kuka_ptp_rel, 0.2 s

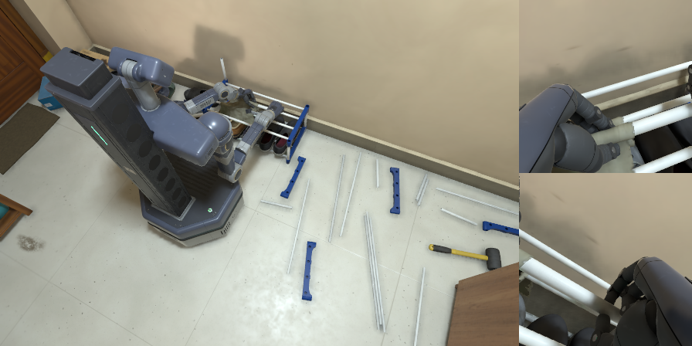R joints -5 9 8 84 6 -32 -5, 592 -202 251, 40 4 -92, 92 -3 39, 2, tips 19 34 106, 19 57 107, 6 45 63, -10 43 56, -22 42 51. L joints -8 30 -24 66 14 -47 40, 585 -68 255, 0 -50 -87, -100 -2 0, 2, tips 16 -36 125, 22 -58 128, 4 -49 124, -13 -47 122, -28 -49 109. Torso joints 41. Base. Camera -406 -697 1586, 40 26 -88, 46 -89 -5

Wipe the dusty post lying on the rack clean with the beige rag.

R: PTP_REL {A1 0.38, A2 0.18, A3 0.17, A4 -0.20, A5 0.84, A6 -0.06, A7 -1.02}
R: GRIP(0.0)
L: PTP_REL {A1 -0.32, A2 0.12, A3 -0.01, A4 -0.07, A5 -0.26, A6 -0.02, A7 0.43}
L: GRIP(0.0)
